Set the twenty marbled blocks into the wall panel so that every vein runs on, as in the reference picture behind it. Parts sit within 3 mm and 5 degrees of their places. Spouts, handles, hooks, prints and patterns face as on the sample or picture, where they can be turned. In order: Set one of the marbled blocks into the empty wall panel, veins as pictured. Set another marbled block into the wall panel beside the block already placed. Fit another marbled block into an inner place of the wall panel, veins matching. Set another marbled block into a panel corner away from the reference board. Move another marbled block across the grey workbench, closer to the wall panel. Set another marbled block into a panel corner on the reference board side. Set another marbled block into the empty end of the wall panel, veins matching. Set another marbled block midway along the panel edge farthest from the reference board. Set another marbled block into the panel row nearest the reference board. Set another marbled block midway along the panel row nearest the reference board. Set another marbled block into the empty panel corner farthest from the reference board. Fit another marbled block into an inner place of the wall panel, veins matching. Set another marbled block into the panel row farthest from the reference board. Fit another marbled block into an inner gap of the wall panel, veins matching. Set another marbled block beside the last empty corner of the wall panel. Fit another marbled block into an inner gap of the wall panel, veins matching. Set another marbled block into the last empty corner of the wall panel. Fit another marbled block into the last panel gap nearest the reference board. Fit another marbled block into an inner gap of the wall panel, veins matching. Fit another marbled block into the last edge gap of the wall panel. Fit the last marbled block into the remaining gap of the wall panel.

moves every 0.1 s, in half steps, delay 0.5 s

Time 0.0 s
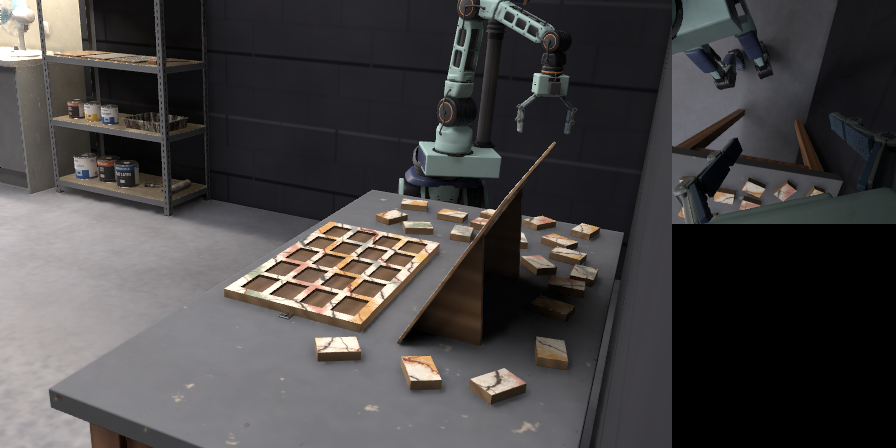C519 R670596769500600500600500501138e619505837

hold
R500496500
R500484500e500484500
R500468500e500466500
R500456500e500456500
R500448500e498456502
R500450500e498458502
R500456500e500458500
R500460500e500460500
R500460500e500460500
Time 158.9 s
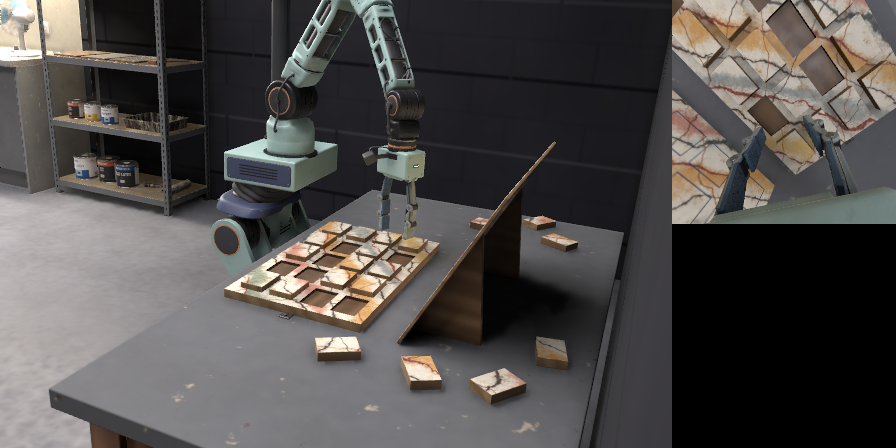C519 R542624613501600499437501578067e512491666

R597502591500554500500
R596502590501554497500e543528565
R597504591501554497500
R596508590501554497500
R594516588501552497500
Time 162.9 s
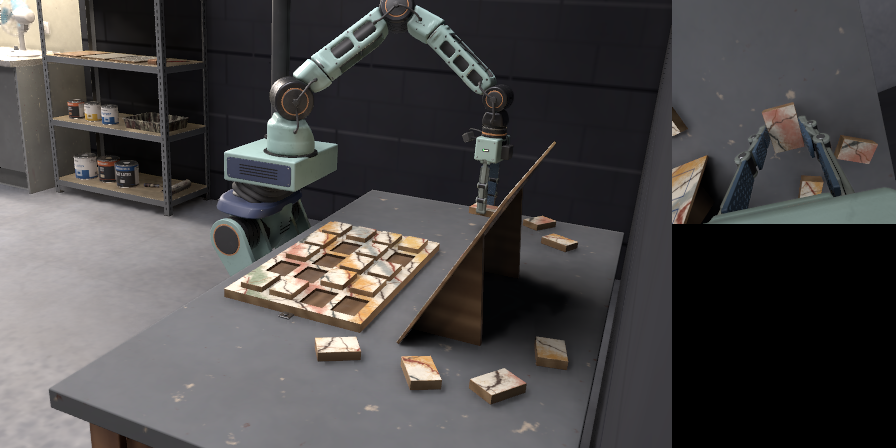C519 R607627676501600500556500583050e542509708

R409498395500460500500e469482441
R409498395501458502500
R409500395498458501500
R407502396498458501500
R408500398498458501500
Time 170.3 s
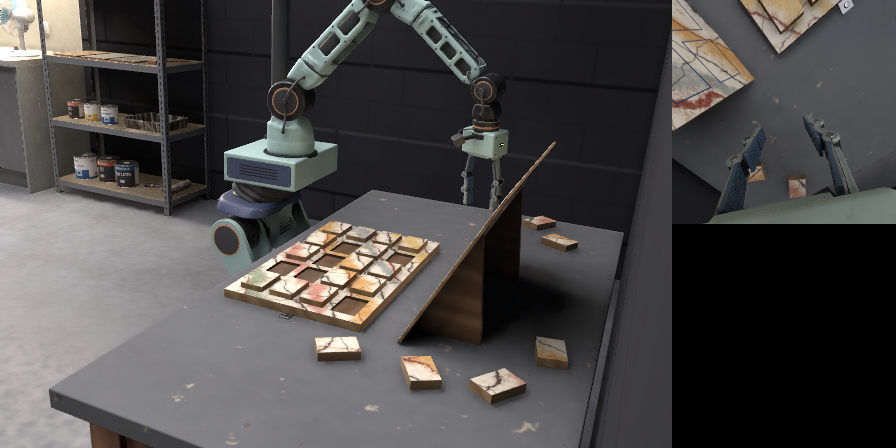C519 R600617652507600506435500576067e531499680

R599542566502510496500
R580550552502508496500
R555546535502506496500
R531536517501504497500
R515522504
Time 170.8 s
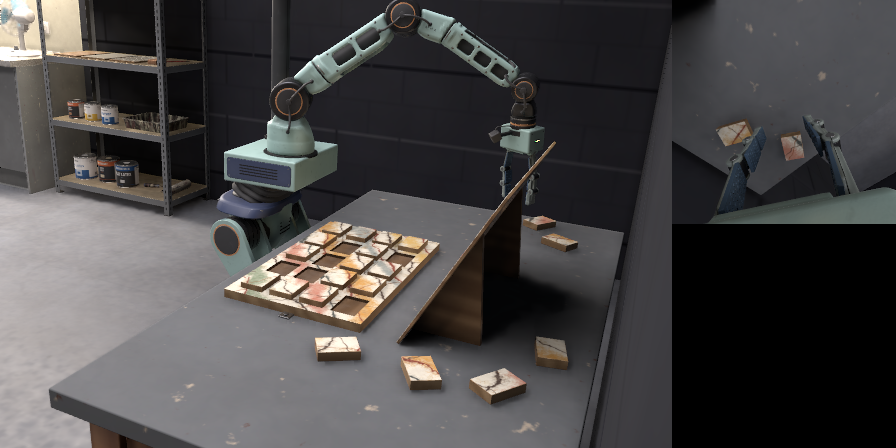C519 R627618673509599507442499582067e546514690

R506512501
R502504499
hold
hold
R499508498
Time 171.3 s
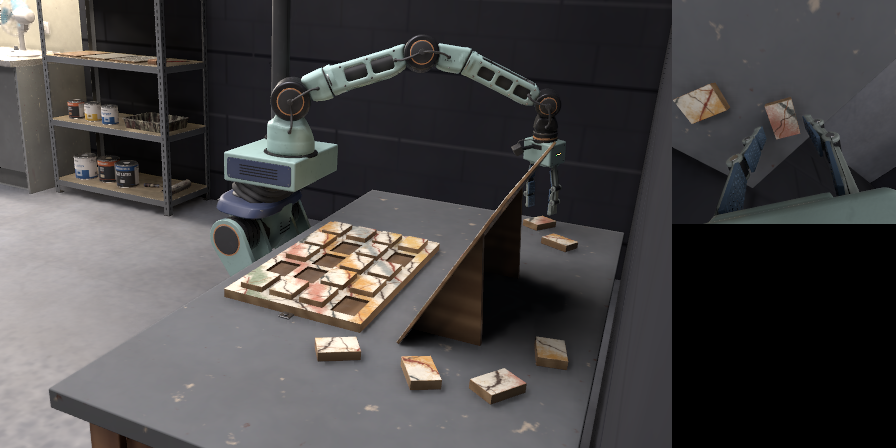C519 R649630688511599507449499586067e558535694

R497516499499500498500
R497526499
R499528498
R499526498
R500518500502500499500
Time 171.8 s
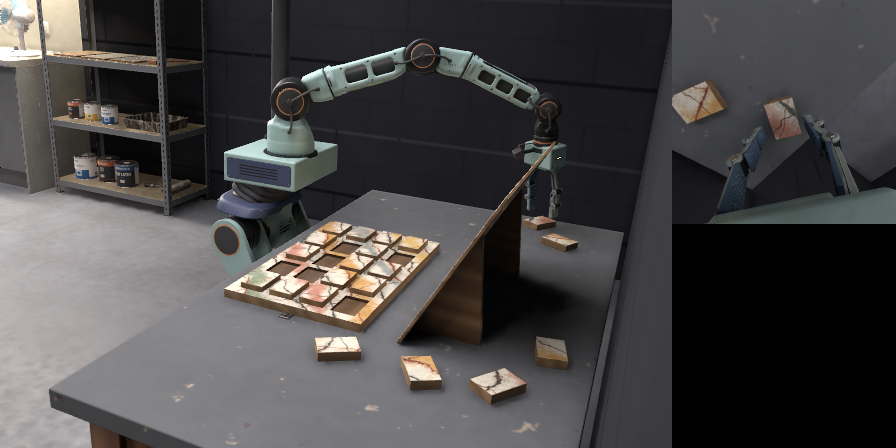C519 R649632688512599507450500586067e559536694

hold
R499502498500500500478
hold
hold
hold
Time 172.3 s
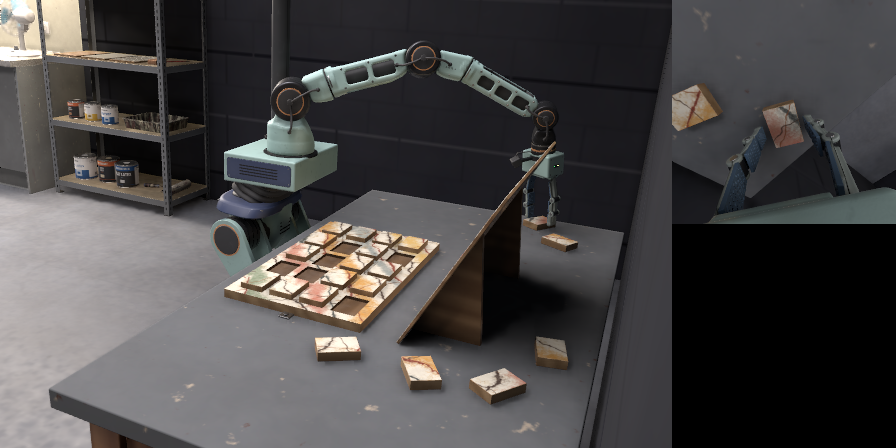C519 R649638687512599507450500586067e559538694

hold
hold
R500498500
R500492500
R500482500
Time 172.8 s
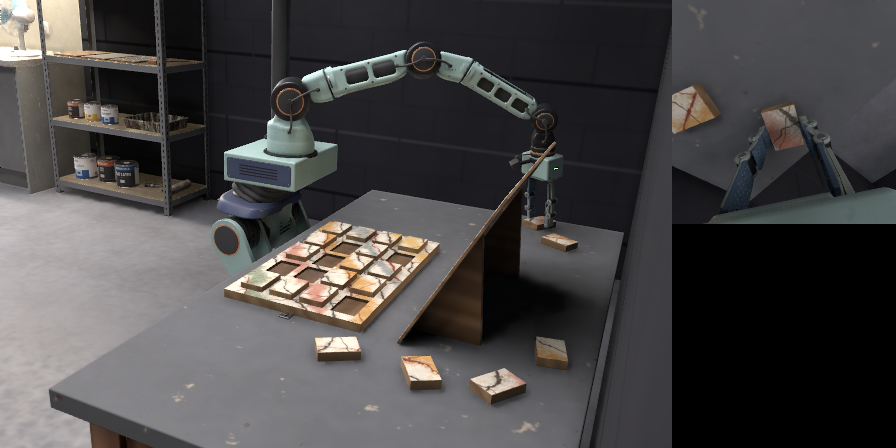C519 R649639687512599507449500586050e559538694

R500468500
R496454498
R486448490500506500500
R469454480500514500500
R445464462500526500500
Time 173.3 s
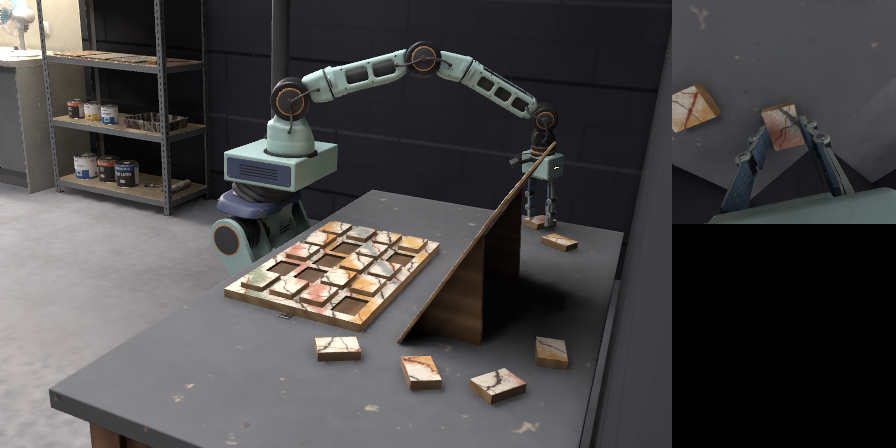C519 R649638687513599507449500586050e559538694

R421474445500538500500e454416507
R405484432501546502500
R397492428499548503500
R392496424499550503500
R390498425499550503500
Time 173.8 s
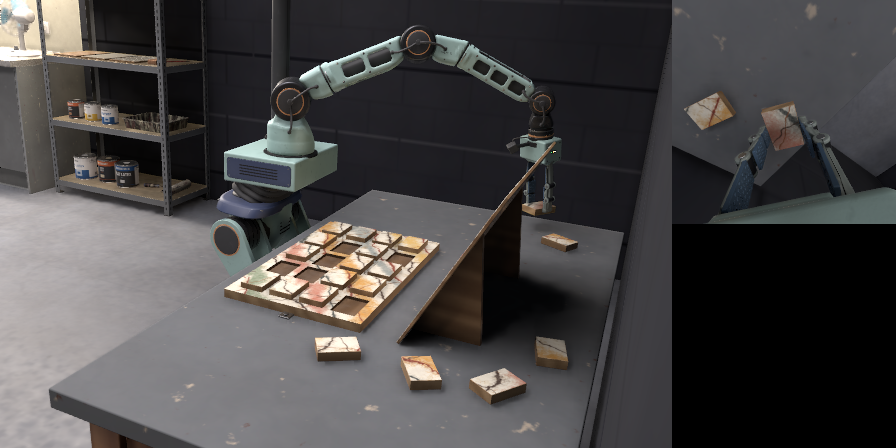C519 R644626684514599506456500590050e555528694

R390500425499550503500
R391500427499552503500
R391500427499552503500
R392500424498550501500e467472494
R391500422500550500500e470476492
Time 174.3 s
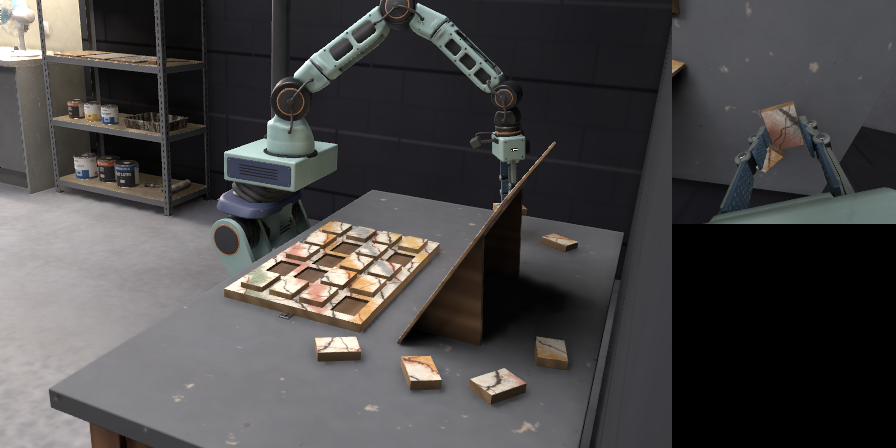C519 R618623665515599500499500600050e541507694

R391498427501550502500e472480488
R391498427499550503500
R392500424499552503500
R392500424498552501500
R390500425498550501500
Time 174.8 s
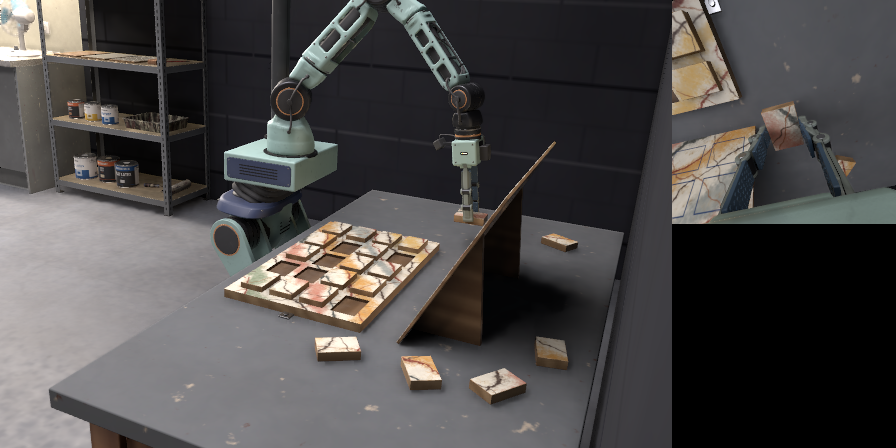C519 R588623645513599493545500589050e530496691

R391500427499550503500
R391500427501550502500
R393500426500550500500
R389500423498552501500
R391500427498552501500e504514461
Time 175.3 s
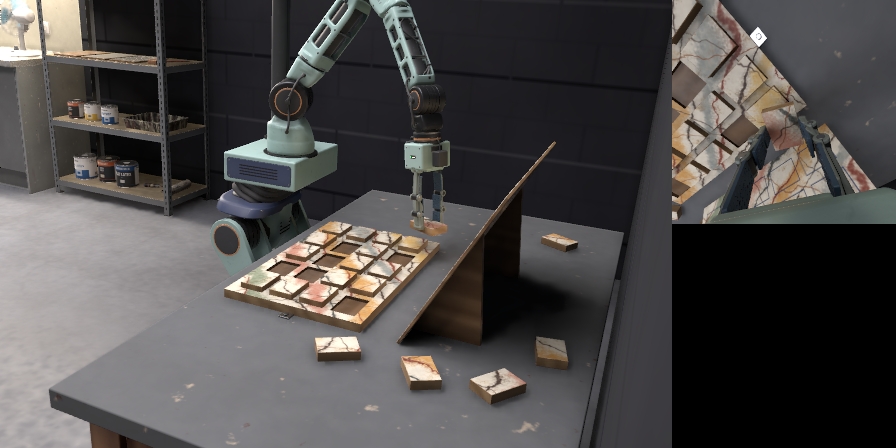C519 R559623624509599488582500558050e523492686

R391500427498550501500e507518454
R391500427498550501500e504522446
R391502427498550501500e502528440
R399508431500548500500
R412514439500542500500
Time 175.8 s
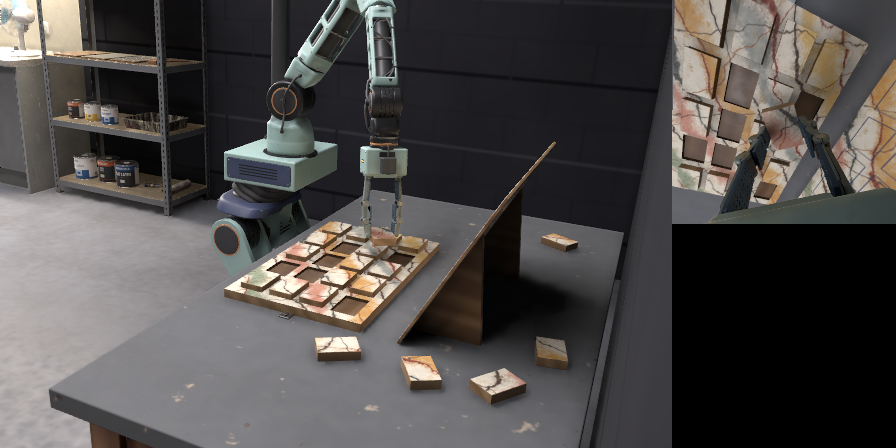C519 R529623603502599486599500513050e519492675

R435518455498530501500
R459522472498518501500
R479520488498510501500
R495516496
R500510500
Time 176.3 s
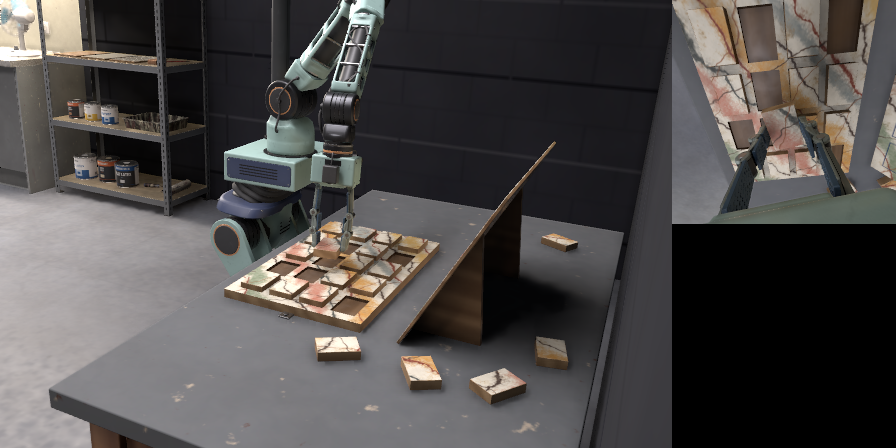C519 R501625584496599487595500468050e520498660

hold
hold
hold
hold
hold
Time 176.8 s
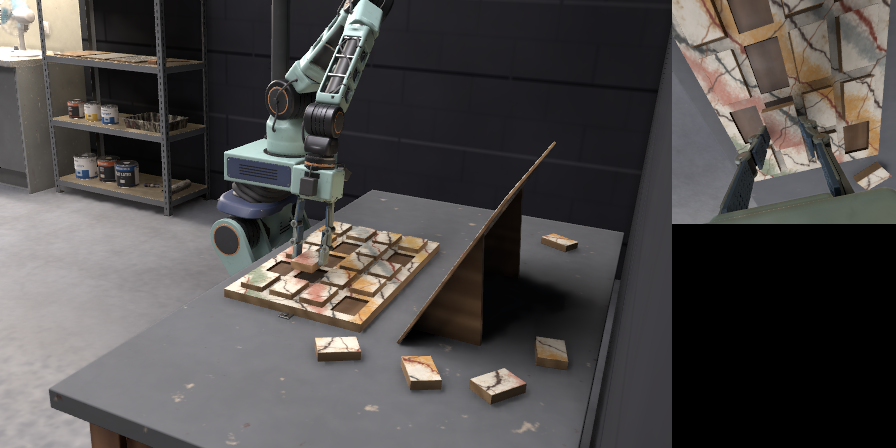C519 R493630579494599487590500456050e520504650

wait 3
R501506502
R504512502502498499500
R503516501
R501518502
R500518500
R500516500
R500512500
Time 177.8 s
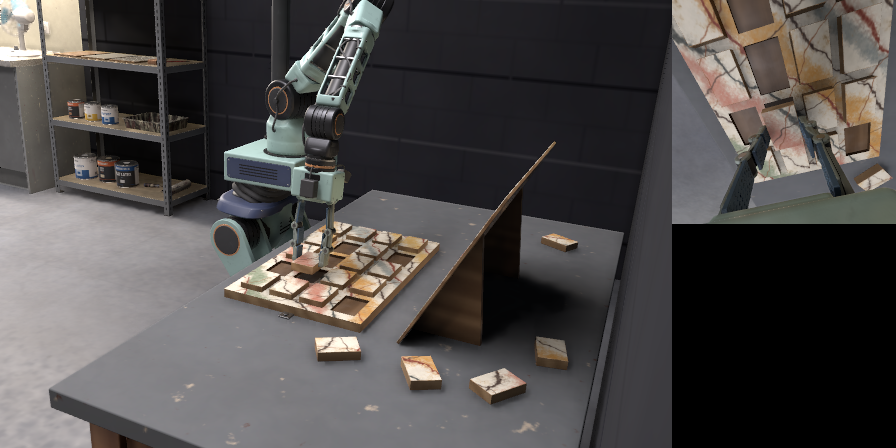C519 R494631579494599488590500456050e520504650

R501510502
R500508500
R500506500
hold
hold
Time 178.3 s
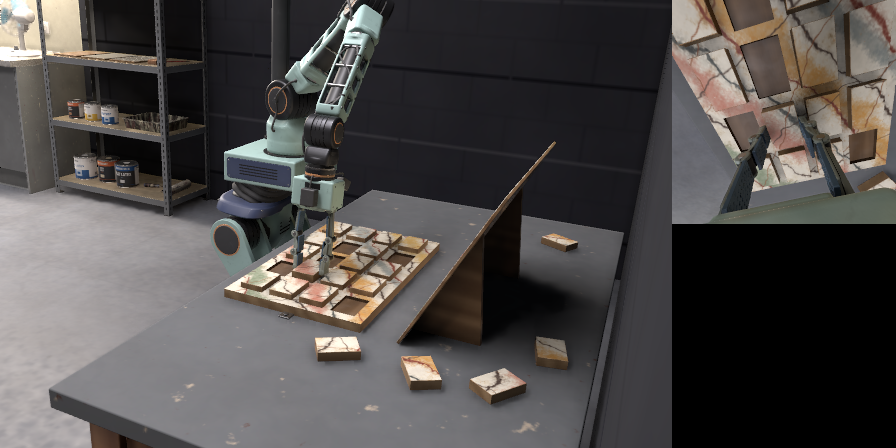C519 R494635579495599488590500457050e520506647

R500502500502500499510
R500500500500500500505
R500496500
R500488500
R500466500
R501446502502500499512
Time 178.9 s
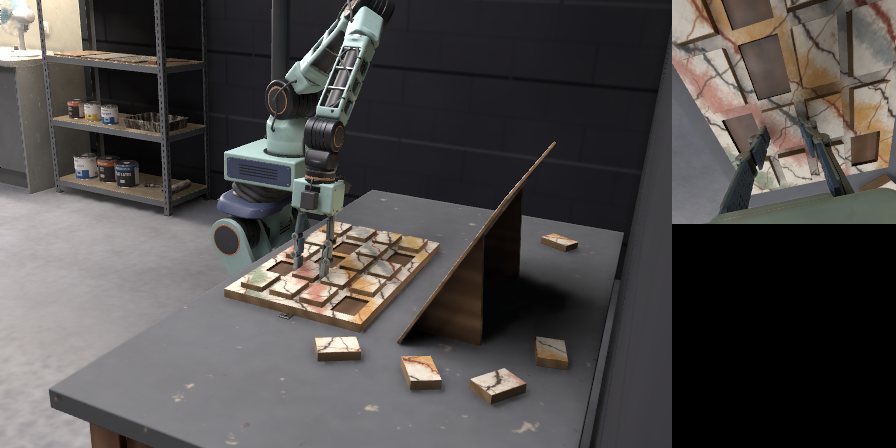C519 R494637579494599488590500457050e520507647

R508440509
R517448518500498500500
R540462538498494501500e514474559
R563472556498488501500
R583484571498482501500
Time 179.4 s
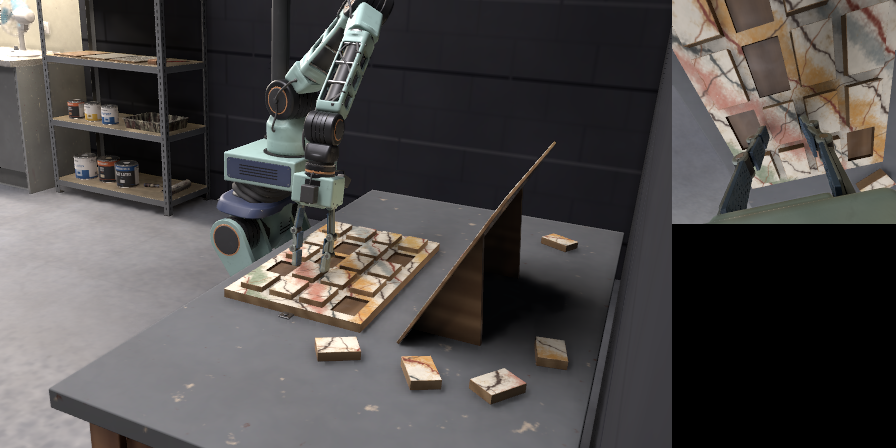C519 R494633579494599488590500457055e519505649

R599492580498478501500
R607498582498476501500
R612500578498474501500
R615502572498474501500
R619502567497474502500
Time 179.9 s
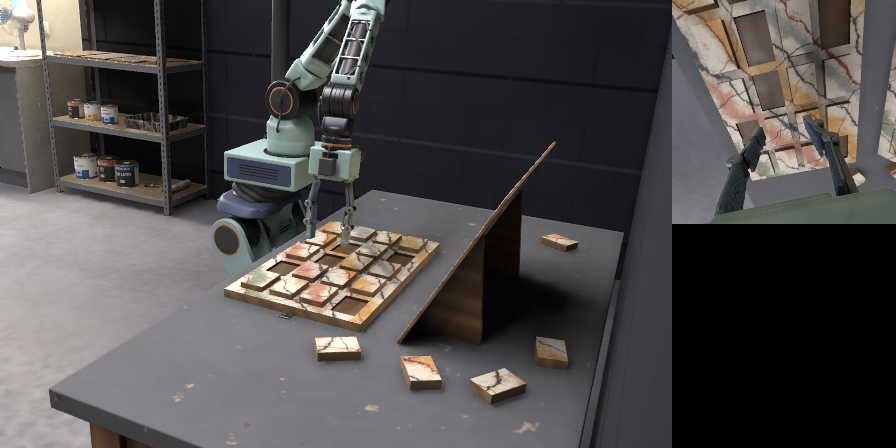C519 R505620589496599487593499463067e520497663

R622500564497474499500e527512564
R622500561497474499500e525516558
R623500556497476499500e526518548
R626500552496476498500e527522542
R630502551496474498500
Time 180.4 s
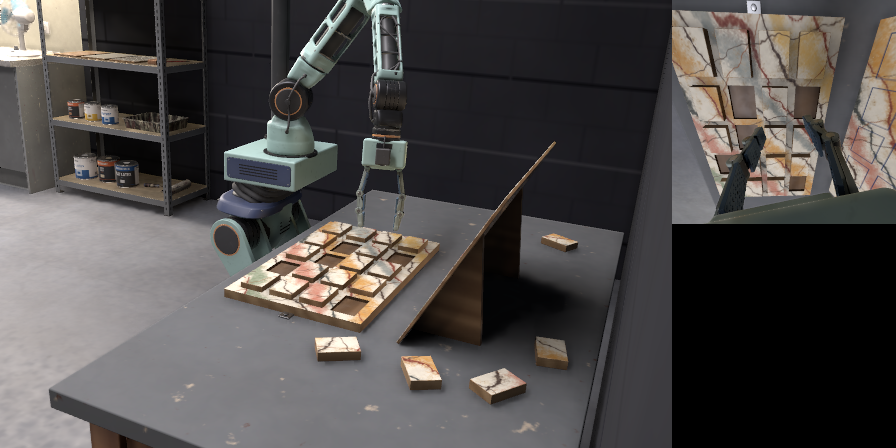C519 R534620610497599483599500486067e524492684

R631502549496474498500
R630500544496474498500
R630500541496474498500
R631500539496474498500
R633502537498474497500
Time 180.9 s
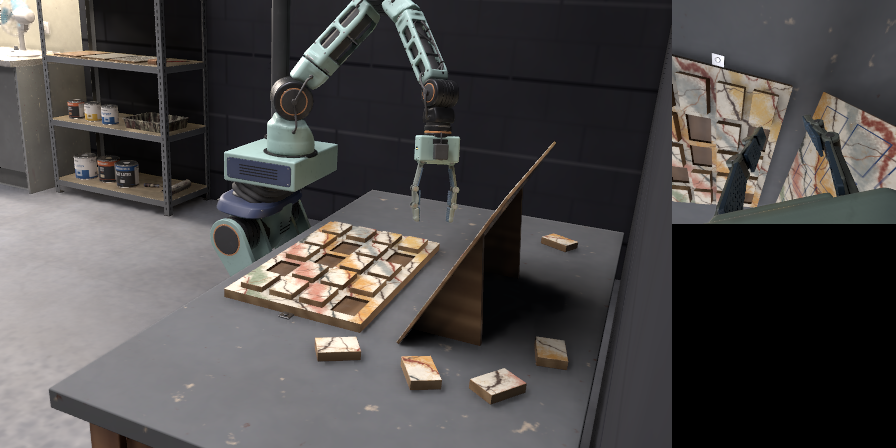C519 R567620626501598479600501509067e531497700

R633504535497476495500
R631506531495476496500e544562501
R632514533495476496500e547572497
R628524531497476495500e546578485
R615534526497478495500
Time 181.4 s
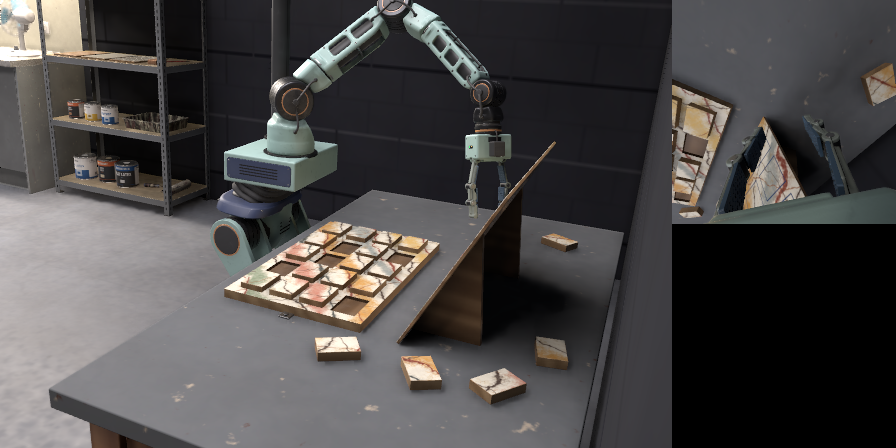C519 R603620638507597476594501533067e541508707

R596540524497482495500
R566536515497488495500
R538528506499492496500
R516516499
R505508497
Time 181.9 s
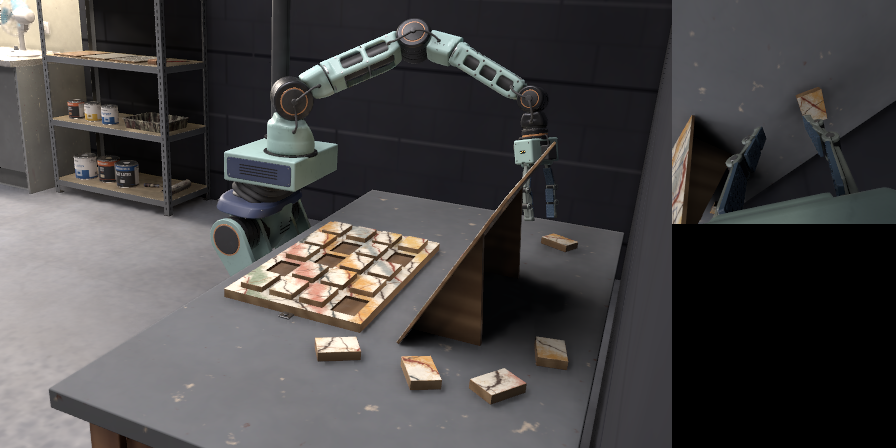C519 R638624648514596475585501553067e554527705

hold
R499500498
R500500500
hold
hold
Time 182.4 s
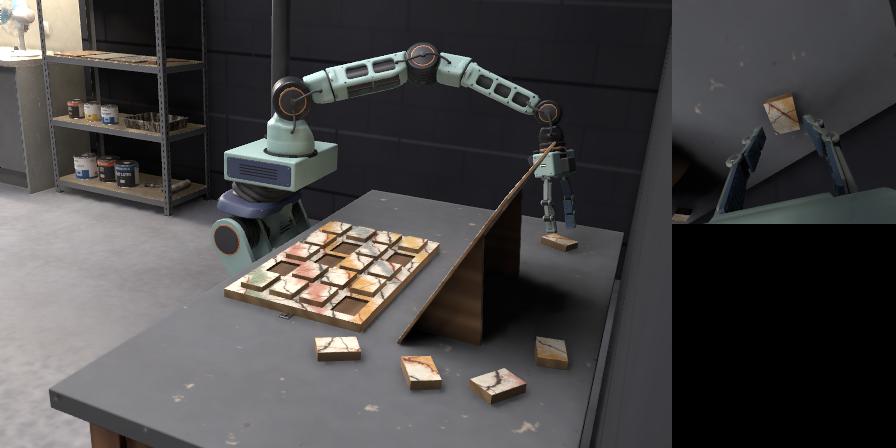C519 R651631651518595475580501559067e560541701

hold
R500510500
R502518499
R502528499
R502530499
R500526500
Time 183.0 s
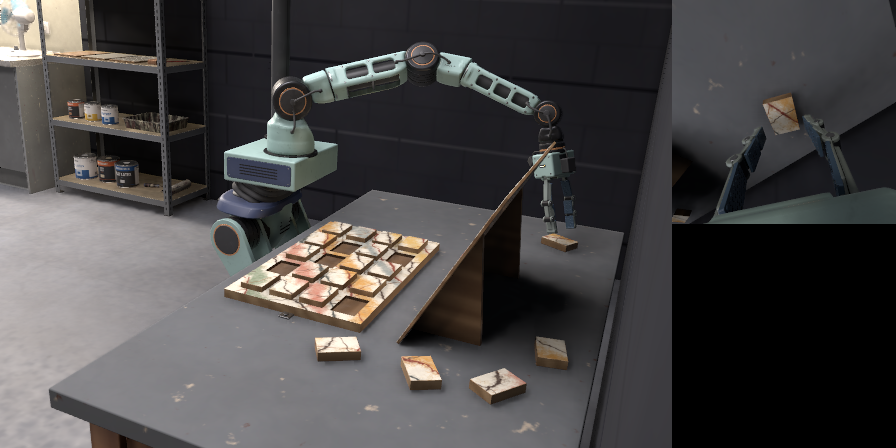C519 R651631651518595475580500559067e560541701

R501516502
R501506502
R500502500499500498478
hold
hold
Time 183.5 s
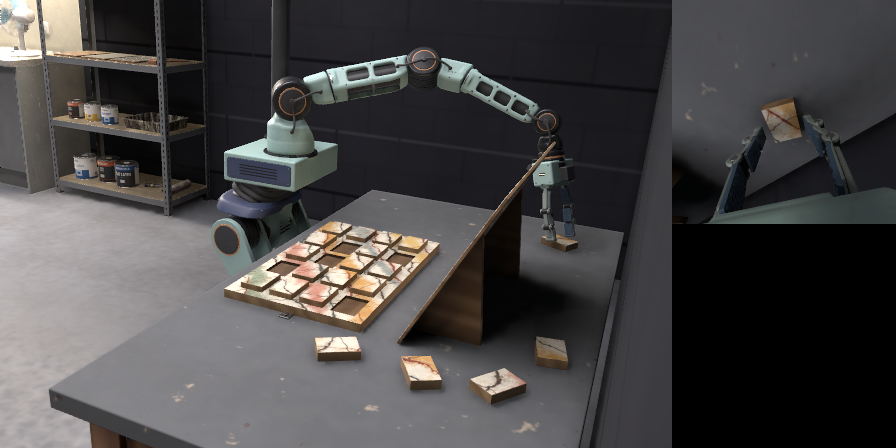C519 R651637650518595475580500559067e561544700

hold
hold
hold
R500498500500500500494
R500488500
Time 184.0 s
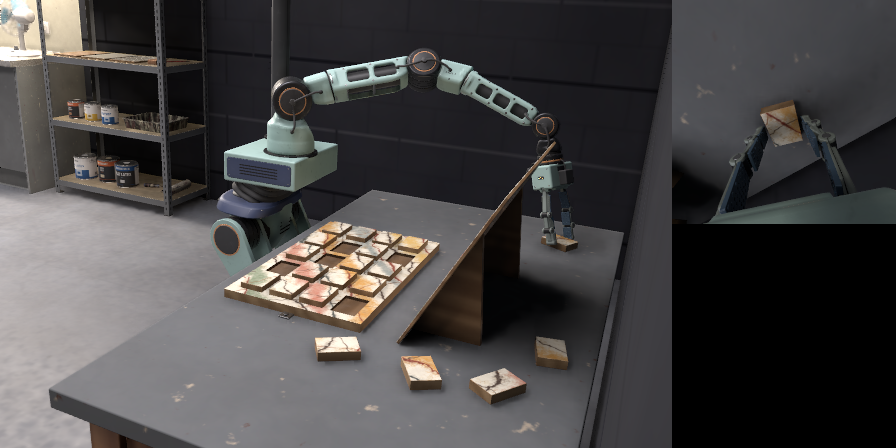C519 R651639651519595475580500559055e561545701

R500470500
R500440500
R497418499501502502500
R482410495501504502500
R462418490500508500500
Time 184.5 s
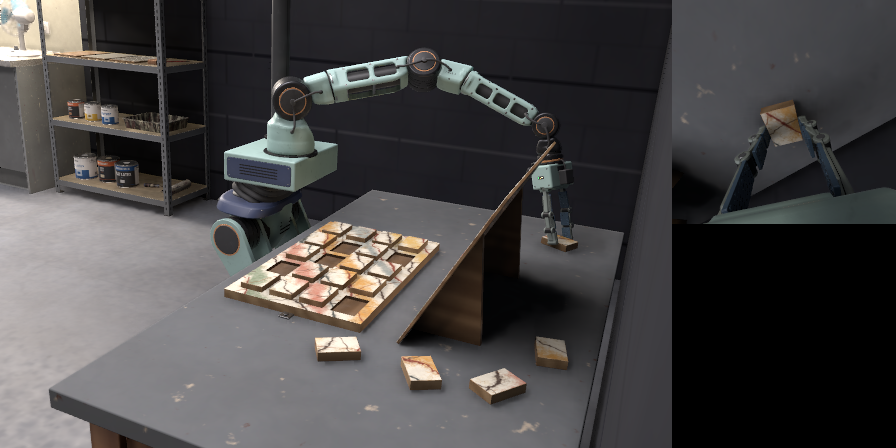C519 R651639651519595475581500559050e561545701

R430434483500514500500
R402452478501518502500e456422538
R381474472501522502500e451424538
R370488470499526503500
R365496466499526503500
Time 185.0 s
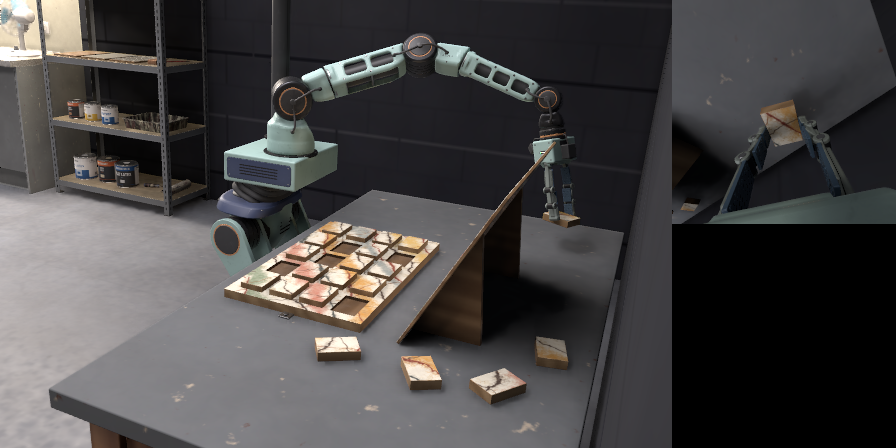C519 R648620650518595475582500558050e558536701

R366498464499526503500
R366498461499526503500
R367500455499526503500
R371500446499526503500
R376500440501526502500e471474483
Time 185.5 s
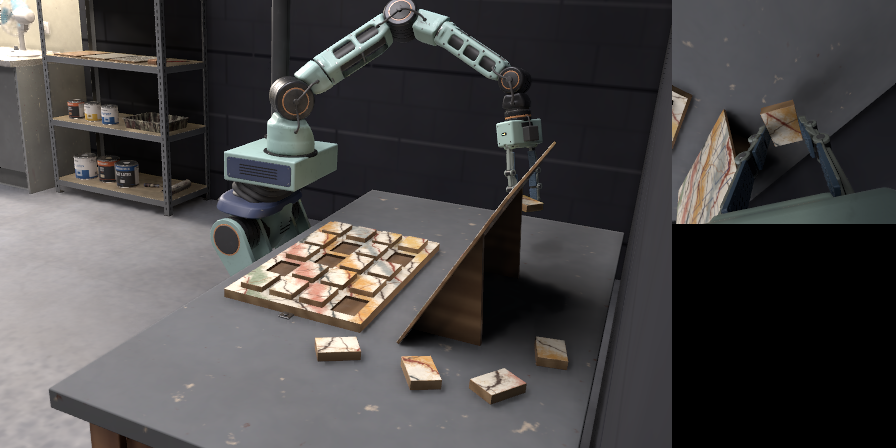C519 R623611644514595472590499543050e546514710

R380500432501526502500
R385500424498526501500
R391500415498526501500
R396500409499526503500
R402498400499526503500
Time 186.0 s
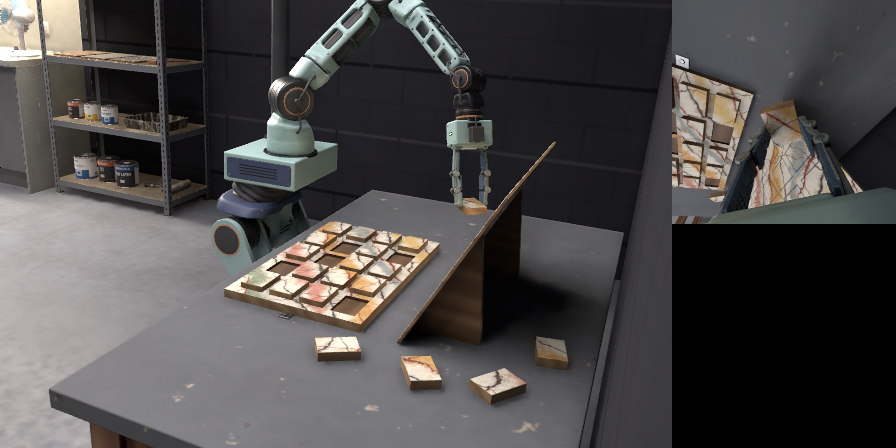C519 R583611630506595470598499519050e533500710

R409498395498526501500
R416500392500524500500e516518424
R420500390500524500500
R423500385498524501500
R428500385498524501500
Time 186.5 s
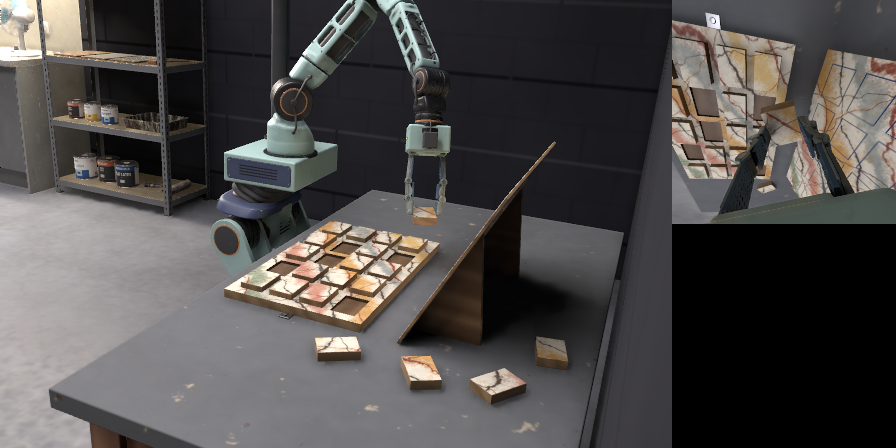C519 R554611608498595470600500494050e529495698

R434504383497524499500
R438510382497522499500
R445524388497516499500
R453538399497510499500e492562411
R465554424
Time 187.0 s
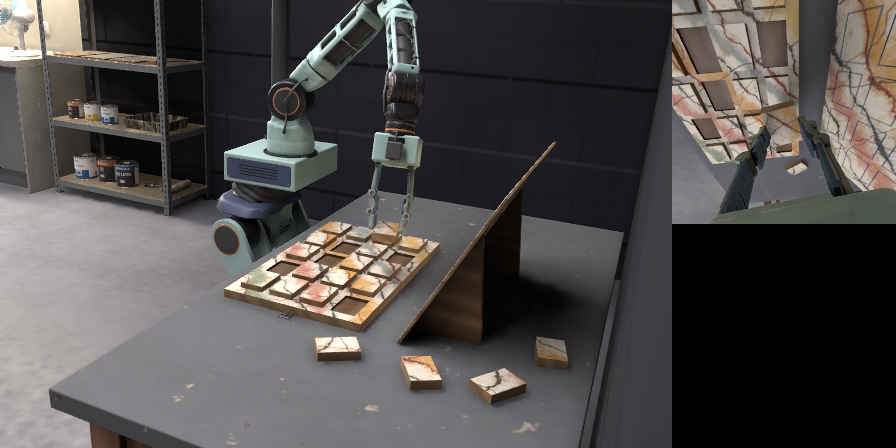C519 R532611577491595472596501471050e532501676

R480562453
R492558478497500499500
R500546493
R502528499
R501514502
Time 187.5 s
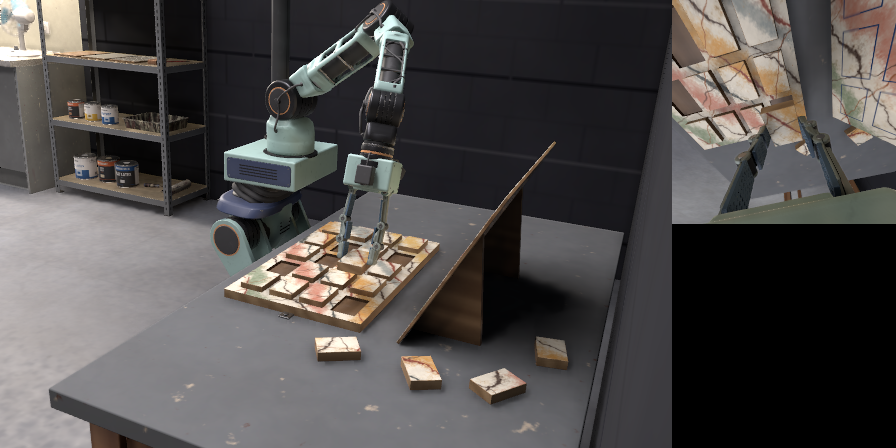C519 R516618548486595473590501456050e531516649

hold
hold
hold
hold
hold
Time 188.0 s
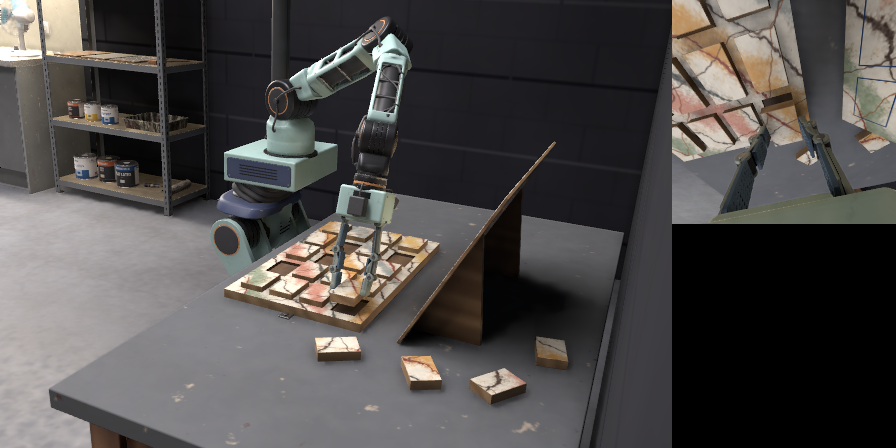C519 R515630543487595472590500456050e531525641

R501504502
R504510502
R504514502
R501516502
R500516500
R500514500502500499500
R500512500
R500510500
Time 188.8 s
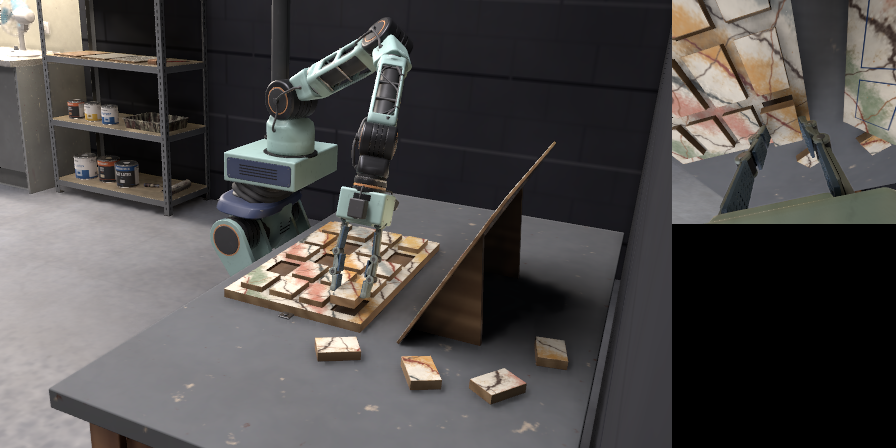C519 R515631543487595472590500456050e531525640

R500508500
R500506500
hold
hold
R500502500500500500510
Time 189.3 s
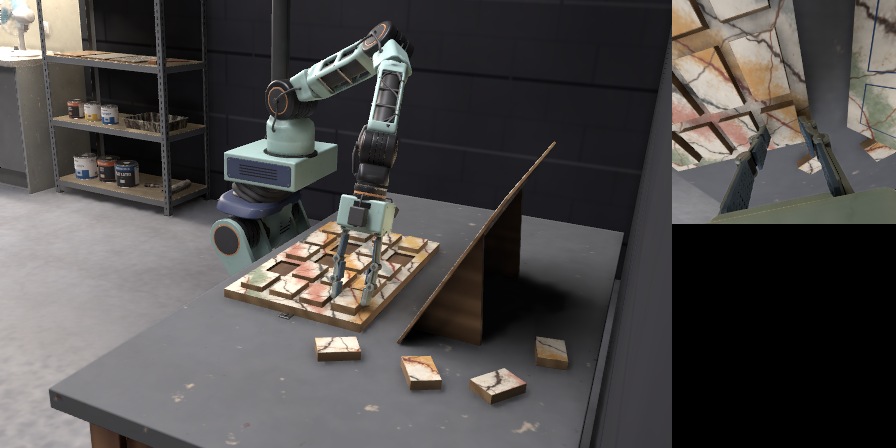C519 R515635544487595473590500456050e531527639

R500500500500500500505
R500496500
R500488500
R500476500
R501466502500498500512
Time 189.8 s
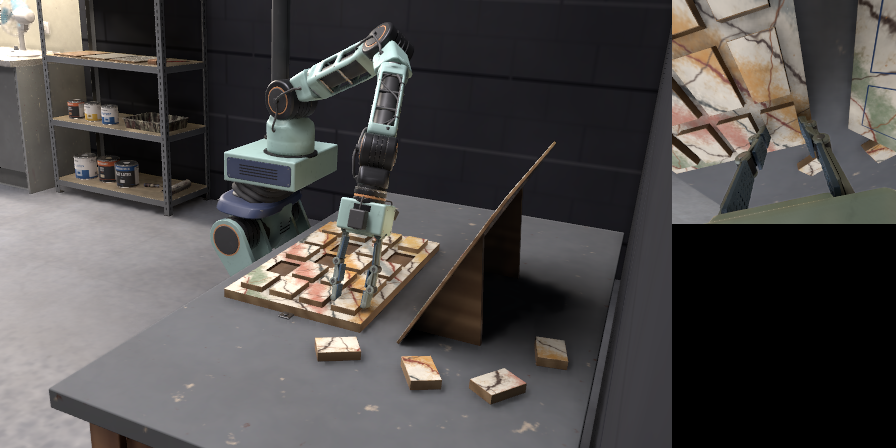C519 R515636544487595472590500456050e531528639

R505462511502494499500
R513464523502486499500
R531472545504470499500
R546482570509454499500e486440543
R560490595509438499500e478432549
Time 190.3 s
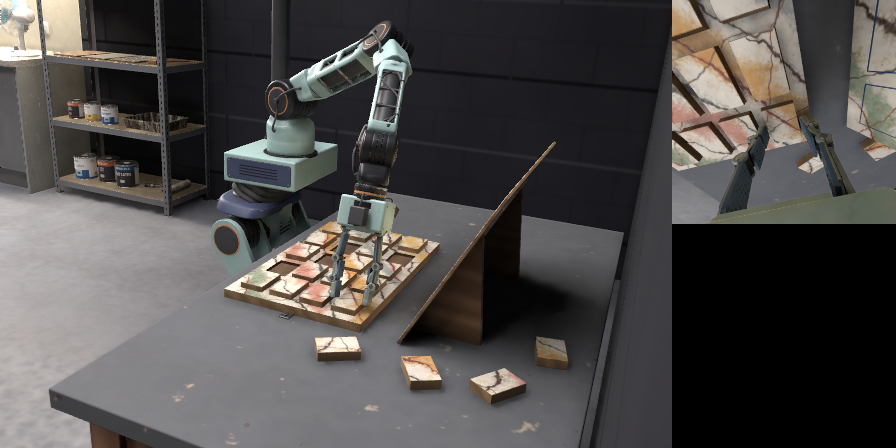C519 R515634544487595472590500456055e531526640

R569496608512428499500e471432549
R574498614513424501500
R574500614512424504500
R572502615512424504500
R573502617513424505500
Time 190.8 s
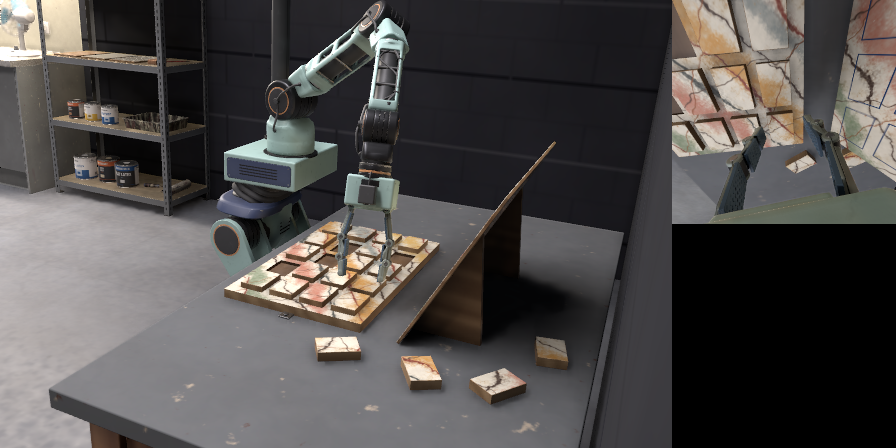C519 R521625553494596473597500477067e528514647

R572500615512424506500
R575500616510422508500
R574502614508424509500
R574502614507424510500e516496540
R571502614505426511500
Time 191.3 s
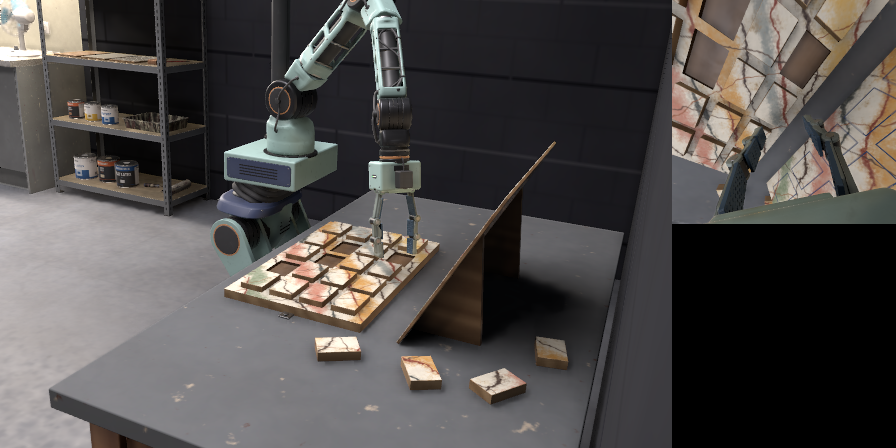C519 R541625584508598483589501546067e521499660

R566504607504430509500
R558504591503440508500
R543502570502454506500
R528500544501470504500
R514500520501486502500
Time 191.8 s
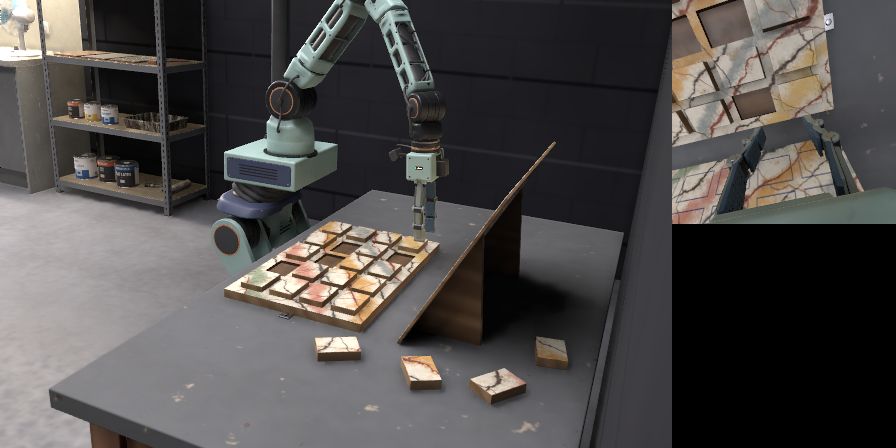C519 R560625616507600497535501594067e521494670

R505500507
R501500502500500500500
R500500500500500500500
hold
hold
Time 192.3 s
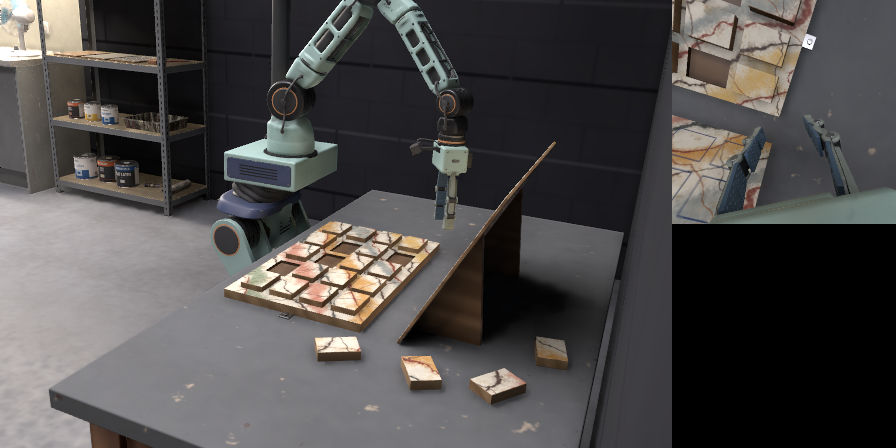C519 R573625638500600499486501599067e525495678

B499498500
B499495500
B499491500
B499488500
B499484500
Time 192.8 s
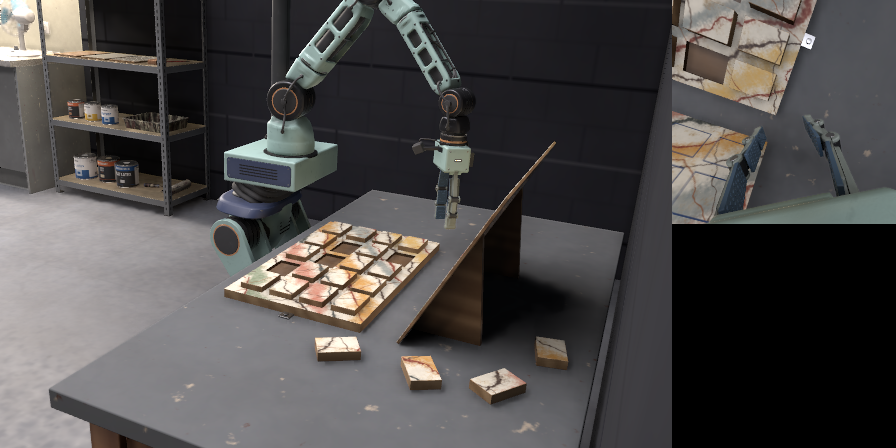C519 R574626639500600500484500599067e525495678

B498481500
B497478500
B497475500
B497472500
B497469500
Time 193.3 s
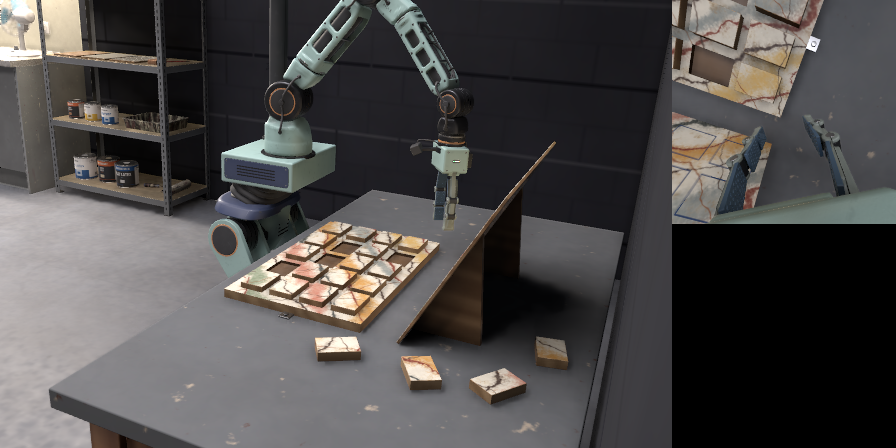C519 R573626637500600500484500599067e523495675

B497468500
B497466500
B496464500
B496462500
B496462500
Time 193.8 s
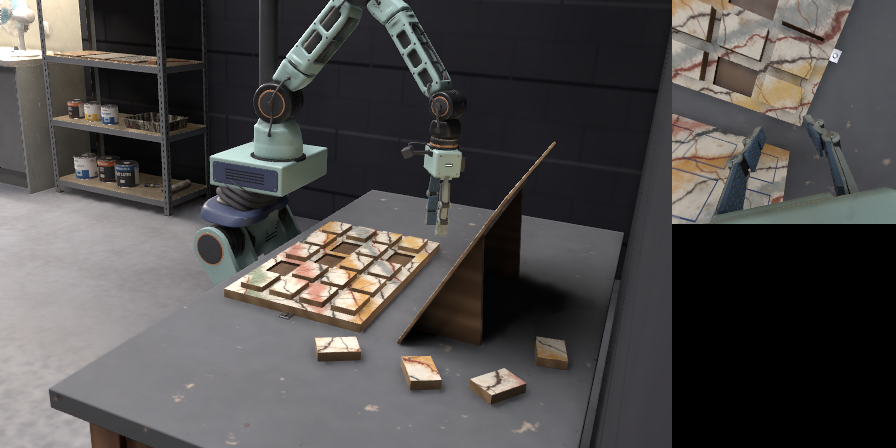C519 R567626627500600500484500599067e517495665

B496462500
B496461500
B496461500
B496461500
B496463500
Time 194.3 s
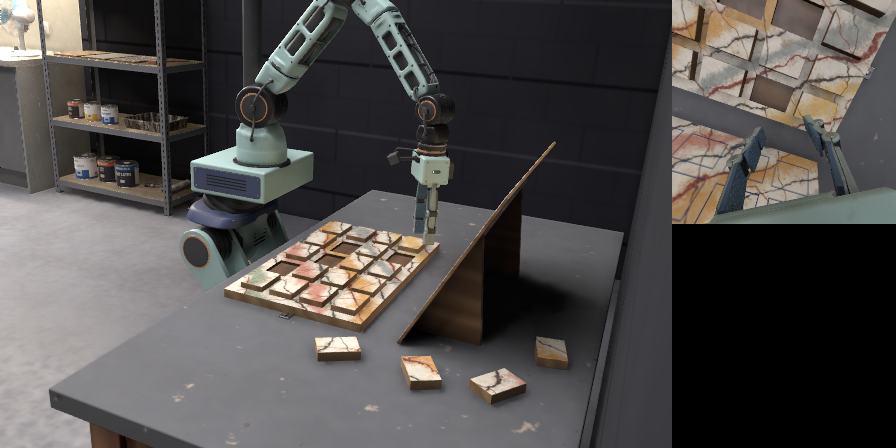C519 R556626609500600500484500599067e507495648

B496464500
B496465499
B497467499
B497469500
B497471501
